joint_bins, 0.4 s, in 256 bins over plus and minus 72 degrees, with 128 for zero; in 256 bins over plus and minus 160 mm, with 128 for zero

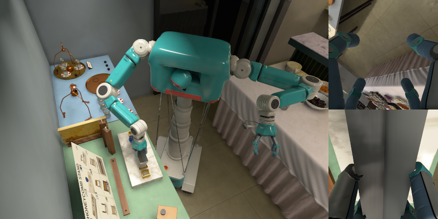R joints 45 35 -64 95 51 -80 -19, 427 -164 92, 8 2 -100, 13 99 3, 0, tips 0 -5 119, 9 0 117, 0 8 118, -7 0 118. L joints 25 89 -17 133 -119 84 -91, 418 431 382, 53 22 -82, -64 -54 -55, 82, tips 0 48 123, 48 0 123, 0 -47 123, -48 0 123. Torso joints 496. Base. Camera 1057 110 1160, -68 -16 -71, -27 96 4

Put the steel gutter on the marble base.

127 127 128 126 128 130 127 0 128 128 128 128 127 129 128 128 128 128 128 128 128 128 128 128 128 128 128 165 128 128 128 128 128 128 128 128 128 128 128 128 128 128 128 128
